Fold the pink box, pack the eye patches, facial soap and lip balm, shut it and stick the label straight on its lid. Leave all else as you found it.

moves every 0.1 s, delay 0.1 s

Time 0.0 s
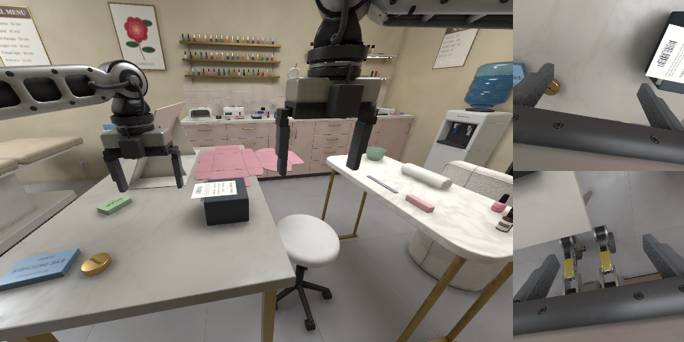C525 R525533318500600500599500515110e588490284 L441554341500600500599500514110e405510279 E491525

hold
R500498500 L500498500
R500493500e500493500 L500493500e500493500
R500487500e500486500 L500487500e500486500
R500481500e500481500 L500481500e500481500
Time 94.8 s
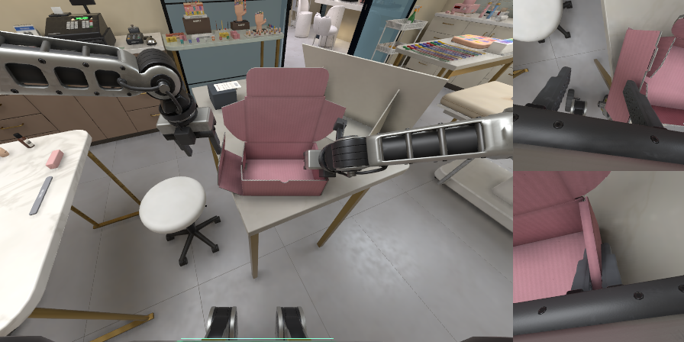C549 R545605349500578563600499501009e605530291 L466585341508597521600491500070e401515292 E500549

L527492504507499503500
L527495504507499503500
L528497504507499502500
L528501504507499502500
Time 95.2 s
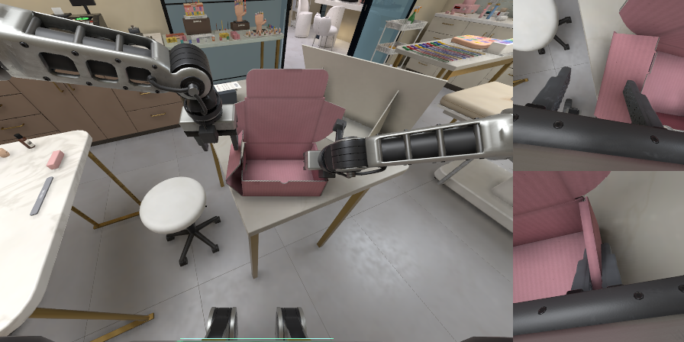C549 R545606349500578563600499501009e605531291 L478582342504595531600496501070e411511297 E500549

L527506504507499503500
L524512504509498503500
L521516504510499502500
L515522504509500501500
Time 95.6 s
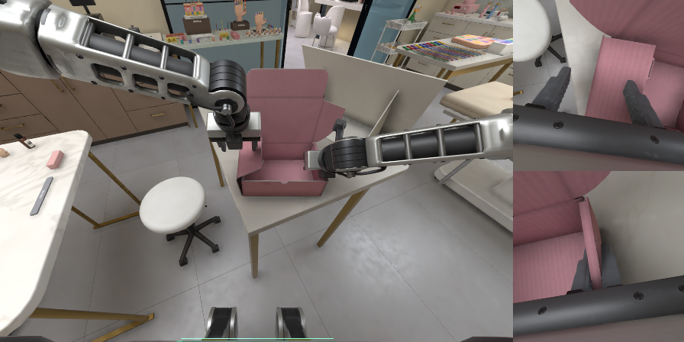C549 R545606349500578563600500501009e605530291 L489585343499591543600500502070e423510302 E500549

L508527504507500500500
L500529502
L494528502503500501500
L493526508510500502500
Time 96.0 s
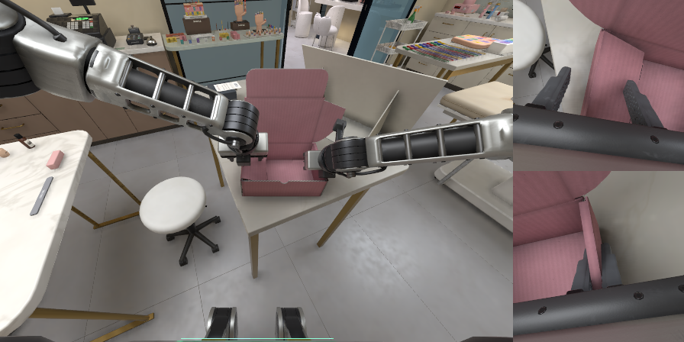C549 R545606349500578563600500501009e605530291 L492596344499586550600500502070e429515305 E500549

L494523513516500502500
L496514510512500502500e507508503
hold
hold
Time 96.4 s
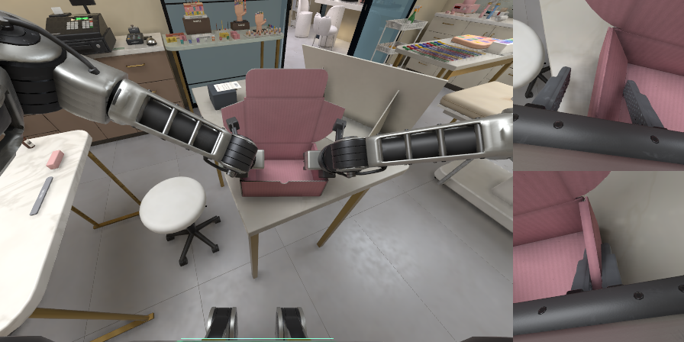C549 R545606349499578563600500502009e605530291 L490604348498577564600502502070e432521307 E500549

hold
L500500502500500500460
L500500502500500500460
L499500502500500500460
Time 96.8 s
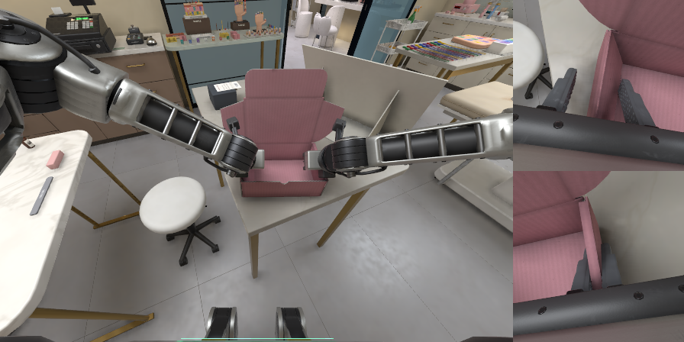C549 R545606349498578563600500503009e605530291 L490604348498577564600501501042e432521307 E500549

L497499503500500501469
hold
L500500502
hold
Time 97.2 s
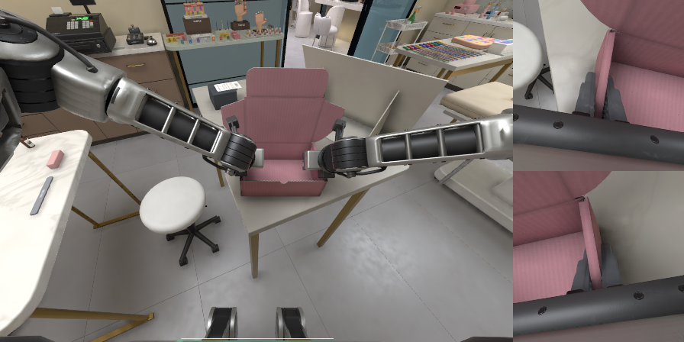C549 R545606349498578563600501502009e605531291 L490603349499577564600501501010e432521307 E500549

L501500501
hold
hold
hold
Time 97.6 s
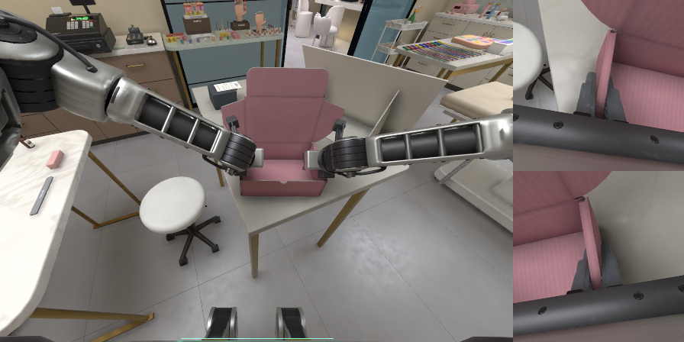C549 R545606349499578563600501501009e605531291 L490603349498577564600502501009e431521307 E500549

hold
hold
hold
hold
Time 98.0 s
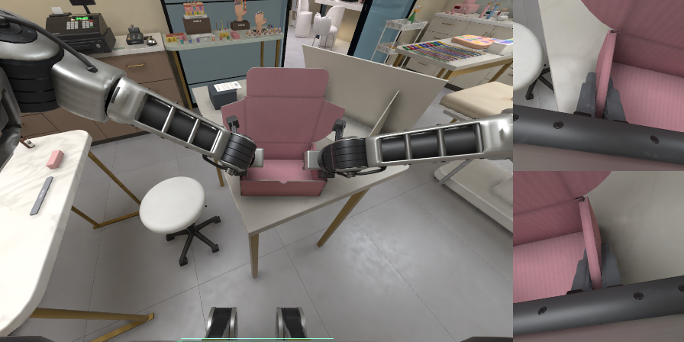C549 R545606349499578563600501501009e605531291 L490603349498577564600502501008e432521307 E500549

hold
L501506500501500500507
L500512500501500501500
L500515500
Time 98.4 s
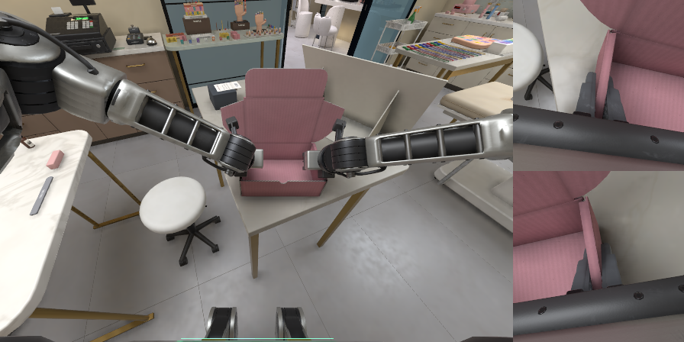C549 R545606349499578563600500501009e605531291 L490604349499577564600501500009e431521307 E500549

L499519500
L499519499498499503507
L499518500
hold
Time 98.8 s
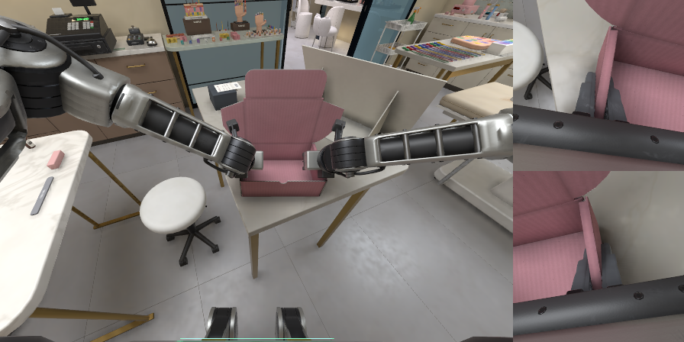C549 R545606350499578563600500501009e605531291 L490606349498577564600502501010e432523307 E500549

L499515500501500502500
hold
hold
R500501502500500500500 L500501502500500500500
hold
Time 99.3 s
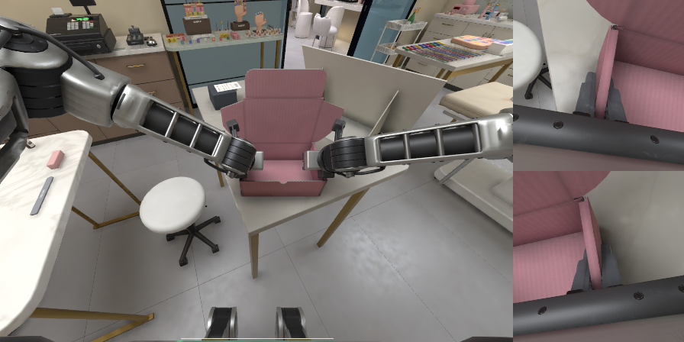C549 R545606350499578563600500501009e605531291 L490606349498577564600502501010e432523307 E500549

hold
L500501500
hold
R500500500 L500500500500500500500
hold
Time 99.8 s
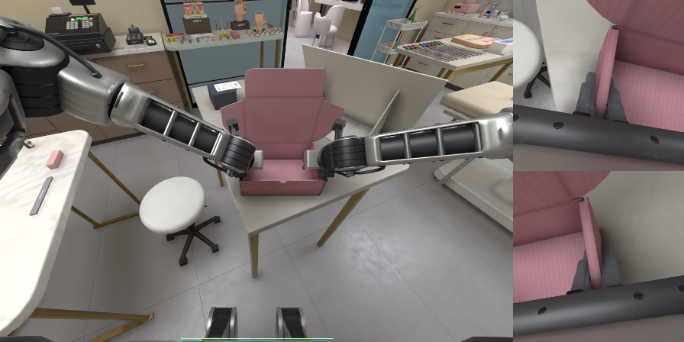C549 R545606349499578563600500501009e605530291 L490606349499578563600501501010e431522307 E500549

hold
hold
R500500500500500500540 L500500500500500500513
R500500500500500500540
R500501500500500500537
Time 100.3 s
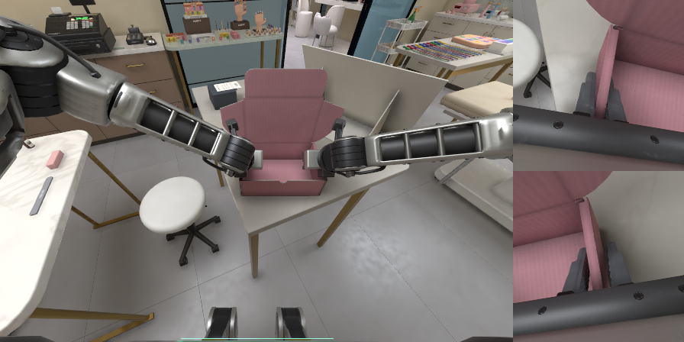C549 R545606350499577563600500501039e605530291 L490606349499578563600501501022e431522307 E500549

hold
hold
hold
R500500499 L500502499499500501500
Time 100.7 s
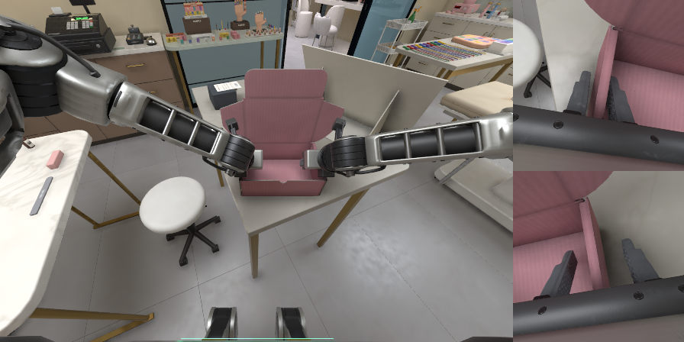C549 R545606349499578563600500501060e605530291 L490606349499578562600501501022e431522307 E500549

R501491492502499500500 L499504494489500502500
R501481484 L499505488476499501500
R501474481 L500499486470499499500
R500472482 L501493486471500498500
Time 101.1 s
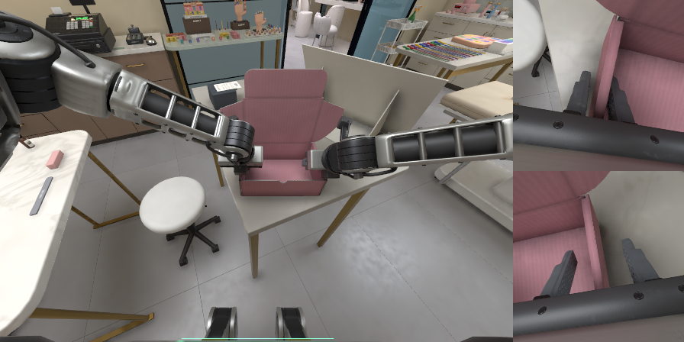C549 R545600345498577564600500502060e607529288 L489607345498591542600502501022e431521306 E500549

R500472483 L502494491482500498500
R500473484 L501498496493500499500
R500484489
hold
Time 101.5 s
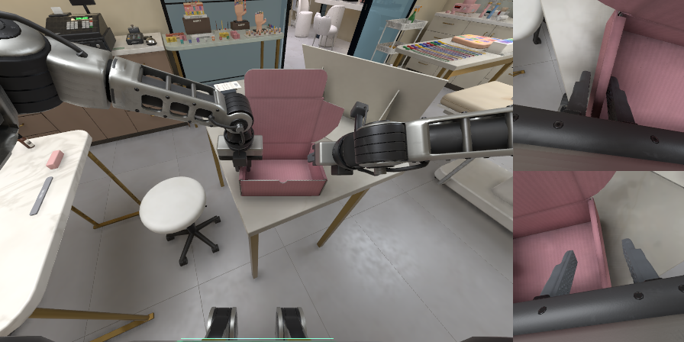C549 R545588337498576564600500502060e611523283 L490605342500598521600500501022e429521306 E500549

R500500501
hold
R502498500 L500500500500500500478
R515488497
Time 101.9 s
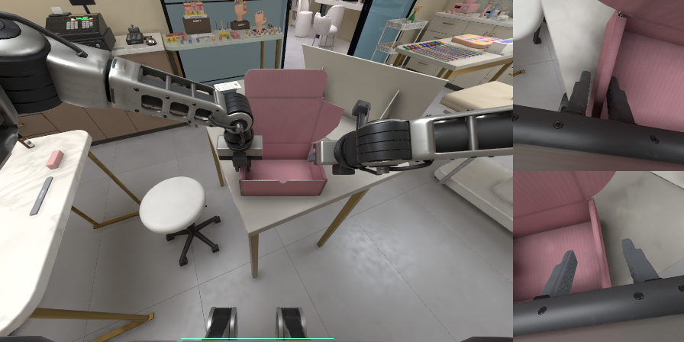C549 R545588337499577564600500502060e612523283 L490605342500598521600500501022e429521306 E500549

R527477496500502501500 L500498500
R529471500500511507500 L501484500
R526470505501520514500 L500469500
R525470508501525517500e511496479 L497462500
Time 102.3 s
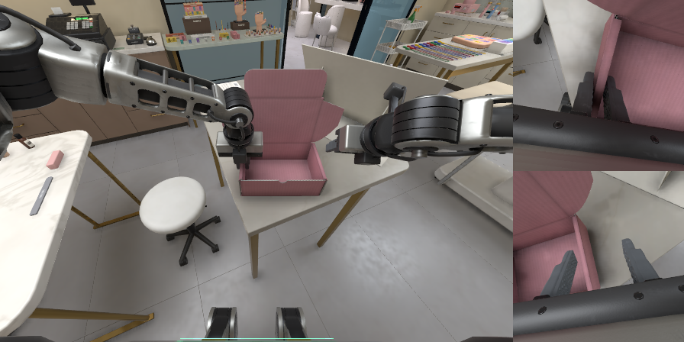C549 R556577337500576565599508491060e619521273 L490600342500598521600500501009e429520306 E500549

R524470508501526518500e507494483 L493462498
R524469508501525518500 L479467496
R524469508501525517500 L464475494
R524470509501526517500 L454485492
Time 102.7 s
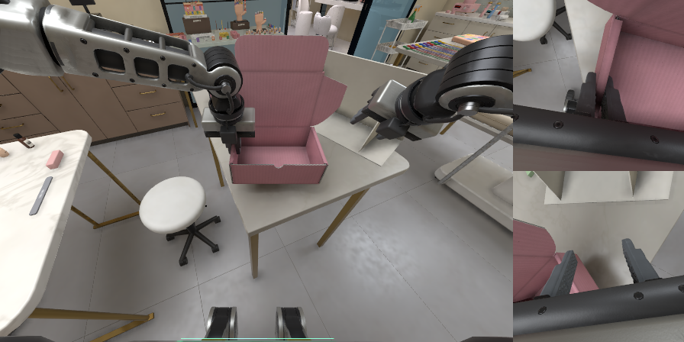C549 R566564340504576565583534455060e623519264 L483584341500598521600500501009e422511302 E500549

R525471510502526518500 L450492490
R526475511502527519500 L448494490e456499473
R526478513501528519500 L448494490e459500470
R526482515501528519500 L448495490e461503467
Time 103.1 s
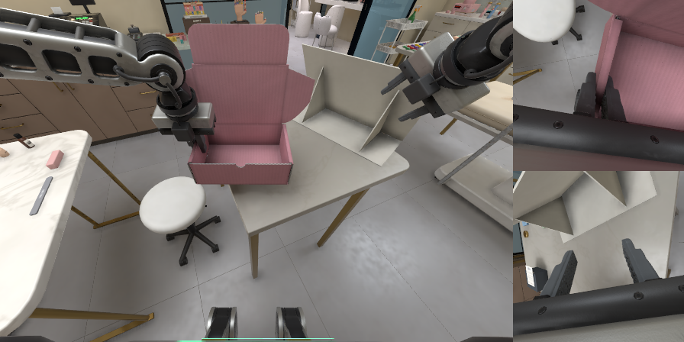C549 R578552345509577564545554429060e624519260 L461581337500598521600500501009e403510291 E500549

R527486517501527519500 L448495490
R527489518501527519500 L448494491
R526491518501528519500 L448494491
R526493519501528519500 L449495490
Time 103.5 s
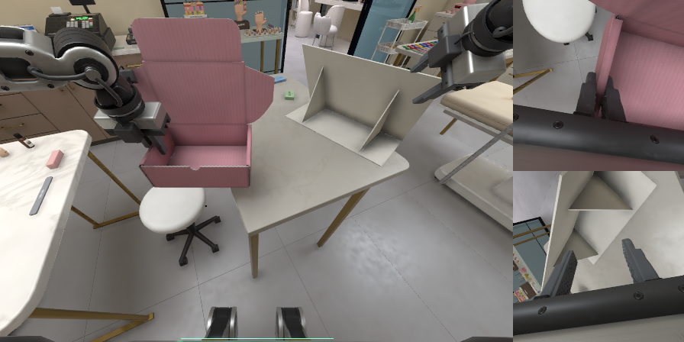C549 R589545353512579560495561421060e624518262 L438578332500598521600500500009e386513276 E500549

R527493519502528518500 L448495490
R527493519502528518500e495494508 L448494490500500500500
R525494517501526518500 L452495491
R515495511501516511500 L471497495
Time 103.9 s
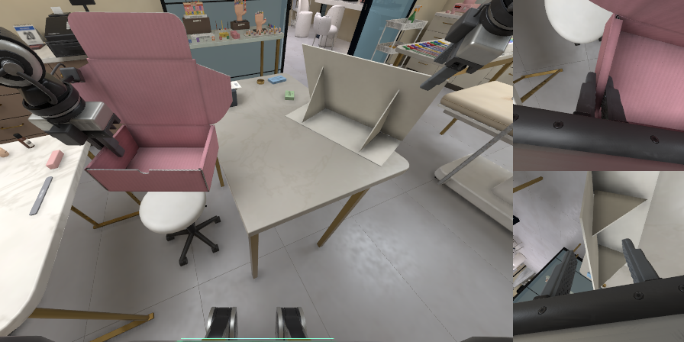C549 R601543361513582556446553434060e622516266 L415576328500598521600500500009e375520258 E500549

L491499499
L500499500
hold
hold
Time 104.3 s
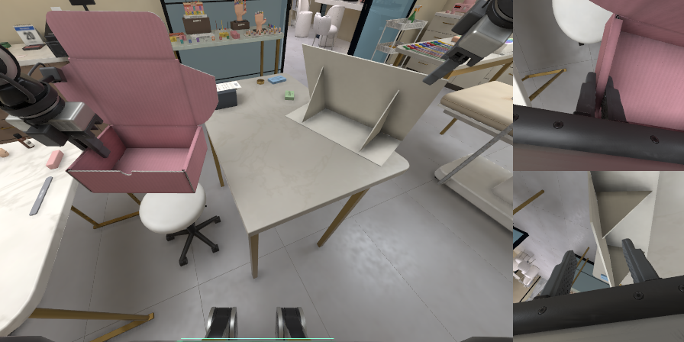C549 R604542363513583555437550440060e620516267 L410575327500598521600500500009e373523253 E500549

hold
hold
R500500499
hold
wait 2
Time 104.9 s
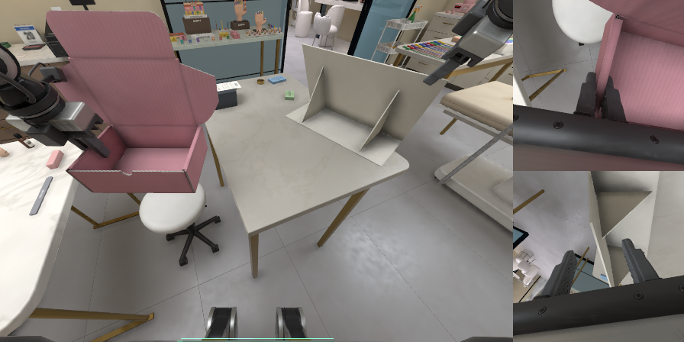C549 R604542363513582555437550440060e621516267 L410575327500598521600500500009e373523253 E500549

R502512508
R503524516
R503529520500501500500
R503526518 L500500500500500499500
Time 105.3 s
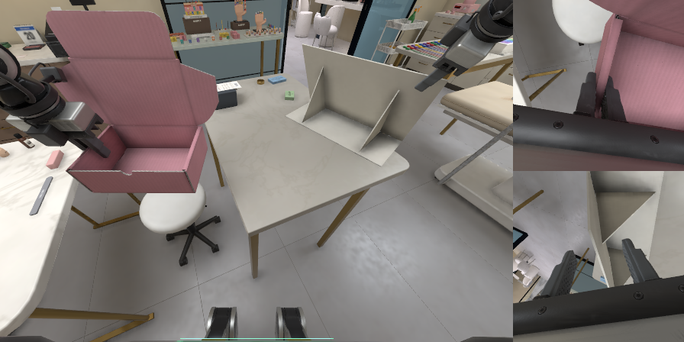C549 R604549367513583555437550440060e620517269 L410575327500598521600500500009e373523253 E500549

R502516511
hold
hold
hold
hold
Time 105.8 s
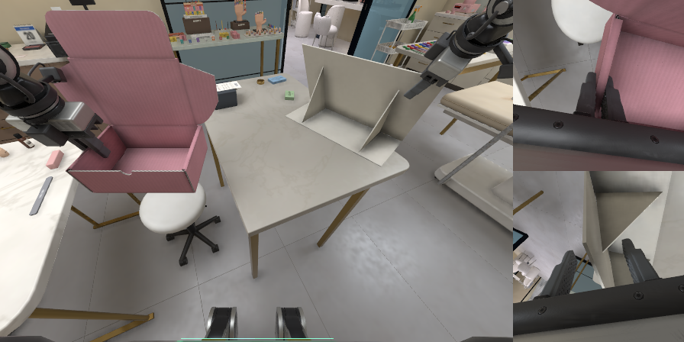C549 R605554371514582555437550441060e618519273 L410575327500598521600500500009e373523253 E500549

R500500500500500500495
hold
R500500500500500500495
hold
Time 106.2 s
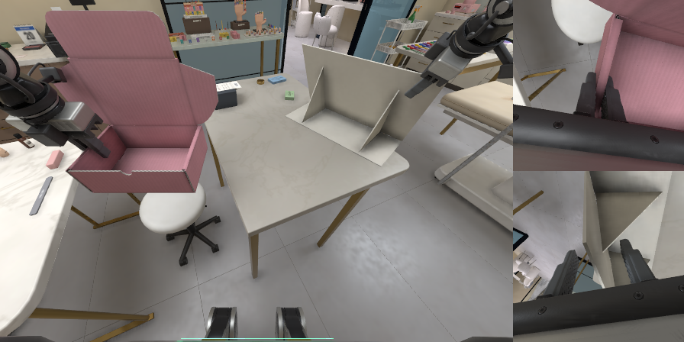C549 R605554371514582555437550441051e618519272 L410575327500598521600500500009e373523253 E500549

R500500500500500500495
hold
R500500500500500500495
hold
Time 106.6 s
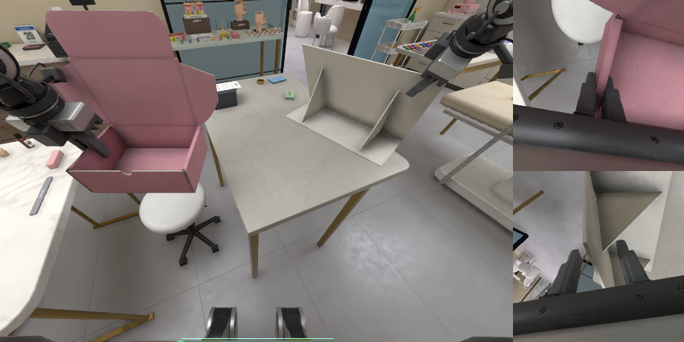C549 R605554371514582555437550441041e618519272 L410575327500598521600500500009e373523253 E500549

R500500500500500500495
hold
R500500500500500500495
hold
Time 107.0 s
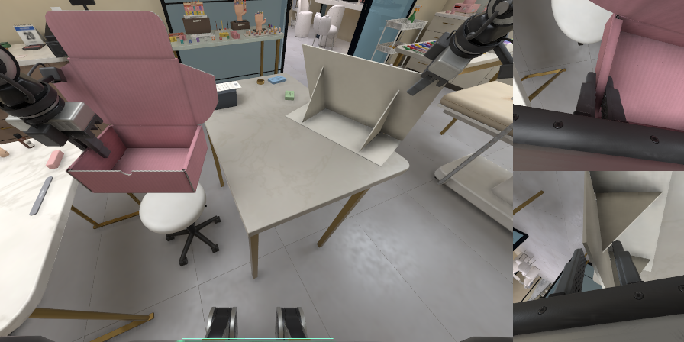C549 R605554371514582555437550441031e618519272 L410575327500598521600500500009e373523253 E500549

R500500500500500500495
hold
R500500500500500500495
hold
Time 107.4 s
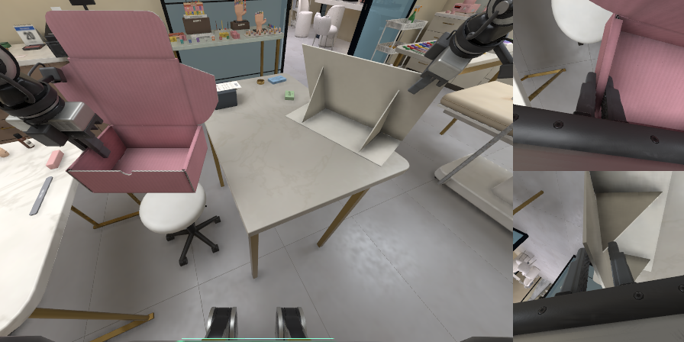C549 R605554371514582555437550441021e618519272 L410575327500598521600500500009e373523253 E500549

R500500500500500500495
hold
R500500500500500500495
hold
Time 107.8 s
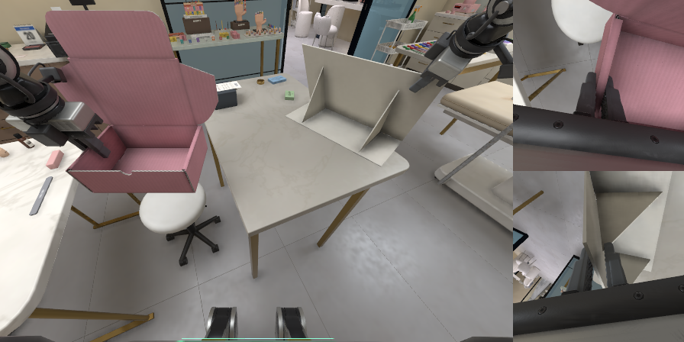C549 R605554371514582555437550441011e618519272 L410575327500598521600500500009e373523253 E500549

R500500500500500500497
hold
R500500500500500500497
hold
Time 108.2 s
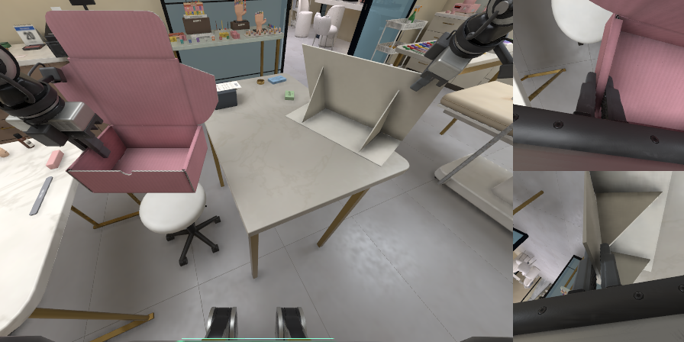C549 R605554371514582555437550441002e618519273 L410575327500598521600500500009e373523253 E500549

hold
hold
R500500500500500500497
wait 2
R500500500500500500504
R498500499
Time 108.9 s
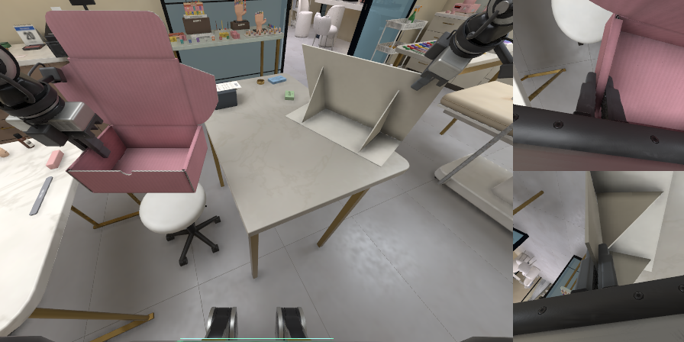C549 R605554371514582555437550441003e618519273 L410575327500598521600500500009e373523253 E500549

R488499495500502500500
R477499491500505500500
R472498489500506500500
R472498489500505501500
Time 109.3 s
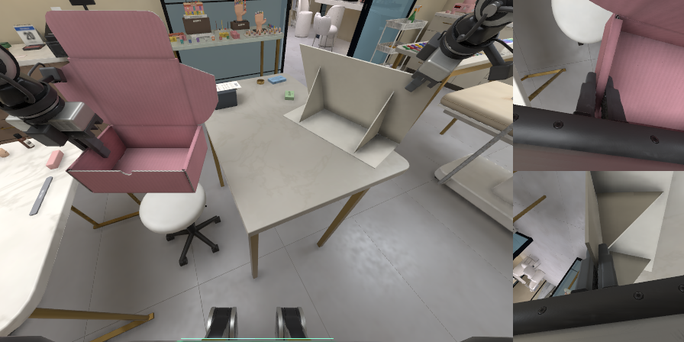C549 R599554368517582554433550445003e618518273 L410575327500598521600500500009e373523253 E500549

R473499489500505501500e496492503
R472499489500505501500
R472499489500505501500
R472499490500505501500
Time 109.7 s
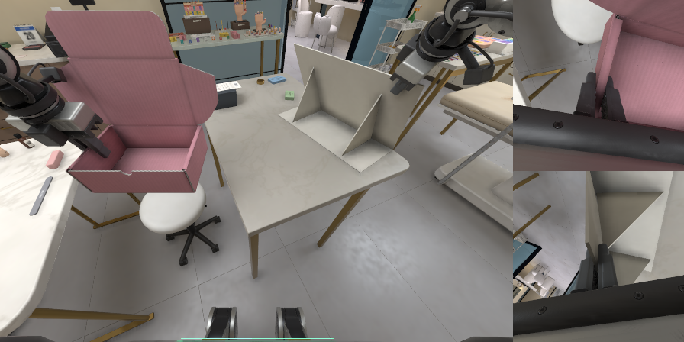C549 R587554363522583552428550451003e616515275 L410575327500598521600500500009e373523253 E500549

R472499490500504501500
R472499489500504501500
R472500490501505501500
R472500490501505500500
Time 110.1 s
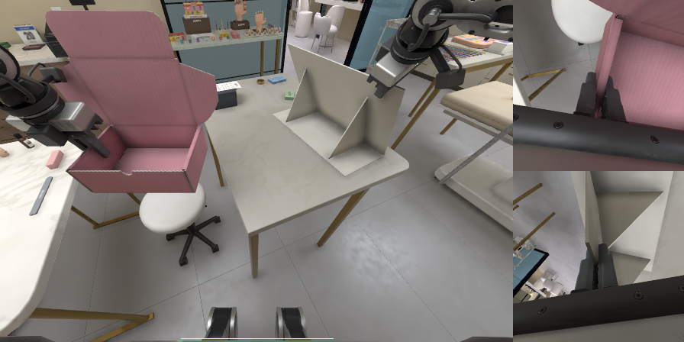C549 R575554359527583550424550458003e612513280 L410575327500598521600500500009e373523253 E500549

R472499491500505500500
R472500491500505501500
R472501491500505501500e483491512
R474501491500505501500
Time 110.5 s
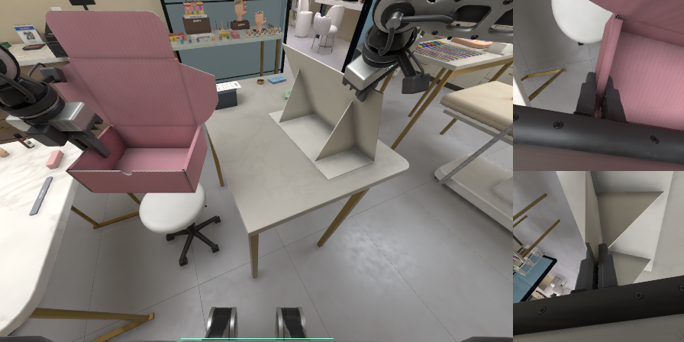C549 R562554354531582547421550465003e605510286 L410575327500598521600500500009e373523253 E500549

R483500494
R494500498500500500500
hold
hold
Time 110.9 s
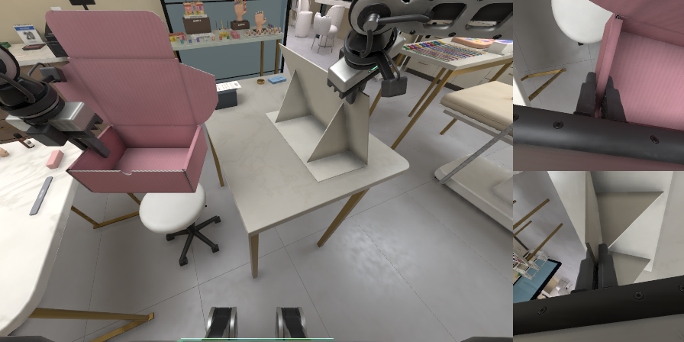C549 R556554353533582546419550469003e600507289 L410575327500598521600500500009e373523253 E500549

R500500500500499500540
R500500500500499500540
R500500500500500500540
R500500500500500500519
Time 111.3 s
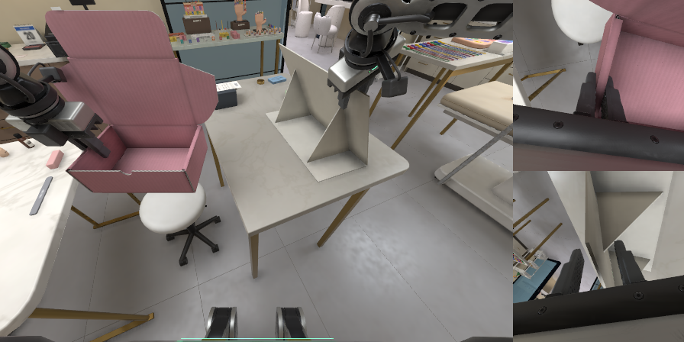C549 R556554353533582546420550468044e600508289 L410575327500598521600500500009e373523253 E500549

hold
hold
R500498499
R495485492
R489472484500498500500
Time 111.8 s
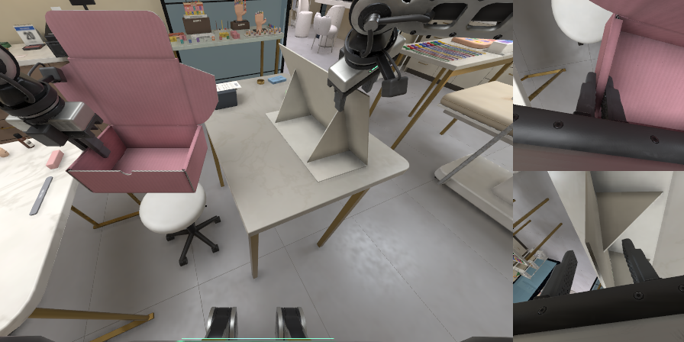C549 R556554352533582546420550468060e600507289 L410575327500598521600500500009e373523253 E500549

R486469479498487495500
R488475478495475489500
R491486480493467486500
R494496483492463484500
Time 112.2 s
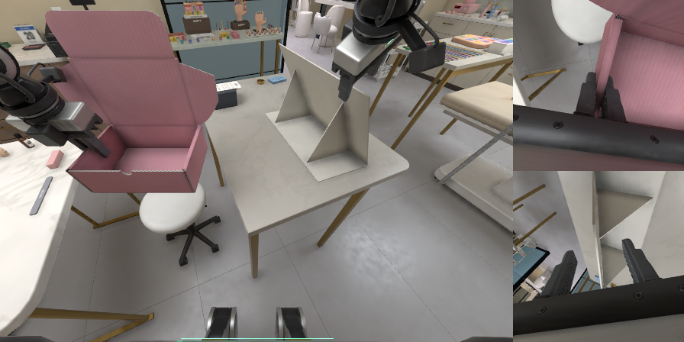C549 R551542344530581550432555451060e600502286 L410575327500598521600500500009e373523253 E500549

R495504484492461483500
R495509485492460483500e513503489
R495512485491460483500e513504489
R494514484491460483500e512507491
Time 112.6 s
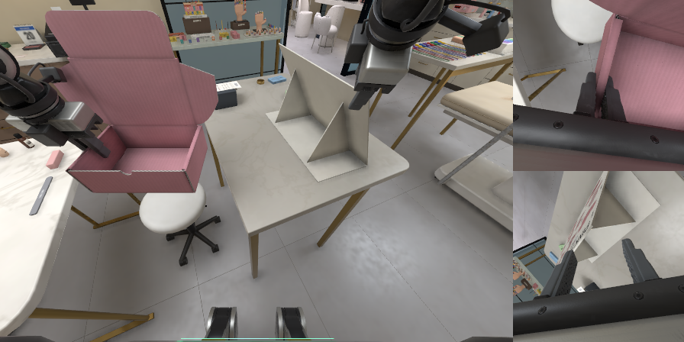C549 R549543337520581555486558419060e605503281 L410575327500598521600500500009e373523253 E500549

R494517484492460483500e511508492
R495517485492460483500
R495517485491460483500
R494518485491460483500
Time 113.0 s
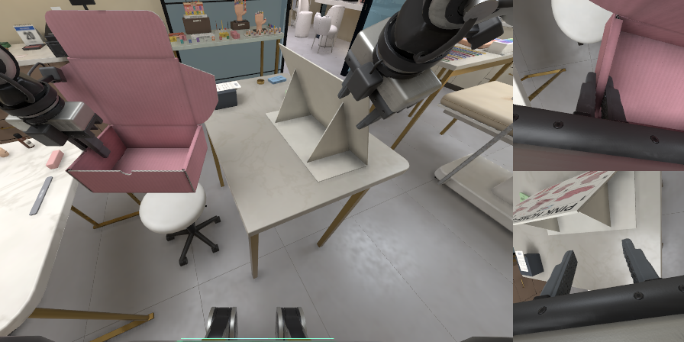C549 R546550330508584553549543424060e610506278 L410575327500598521600500500009e373523253 E500549

R494518484492460483500
R495517484492459483500
R495518484491459483500e501502500
R495517486492463484500
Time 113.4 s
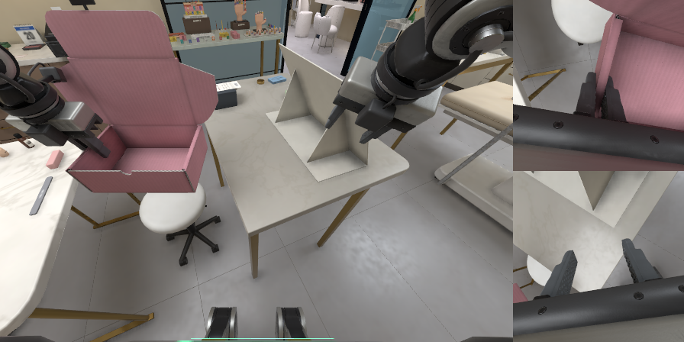C549 R544557323501590544593516466060e612510277 L410575327500598521600500500009e373523253 E500549

R496509491496477490500
R499503497498492497500
hold
hold
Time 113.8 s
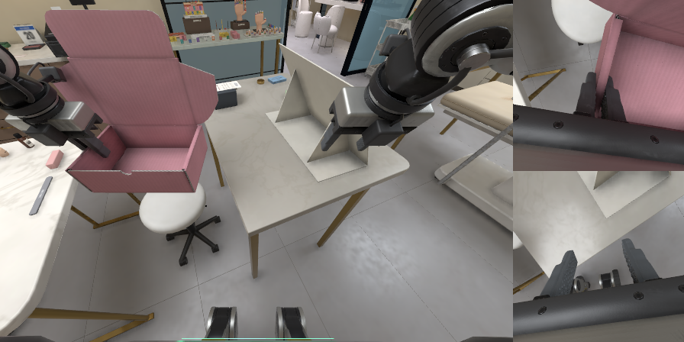C549 R542562319500593537600500501060e612510278 L410575327500598521600500500009e373523253 E500549

B499500499
B495500494
B487500485
B477500473
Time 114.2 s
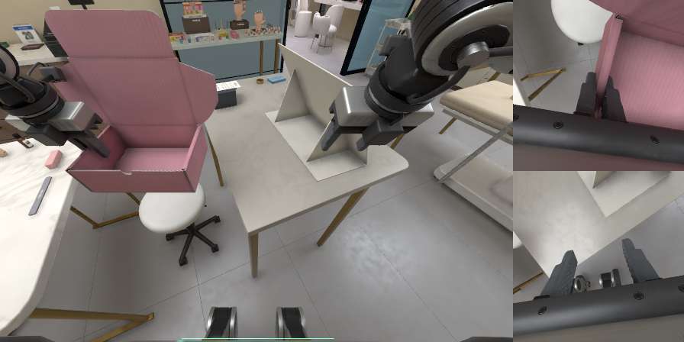C549 R542562319500593537600500501060e612510278 L410575327500598521600500500009e374523253 E500549

R501499498 L501499499 B467501462
B459502452
L501499500 B452503444
B446503437
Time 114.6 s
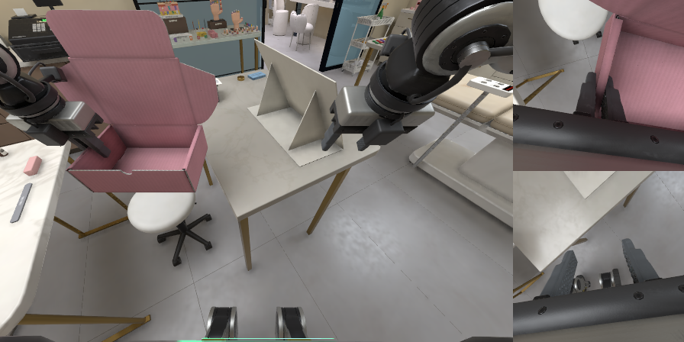C549 R543562319500593537600500501060e612510278 L410575327500598521600500500009e373523253 E500549

R501500499 B441503431
B437504427
B435505424
L500500500 B434505423
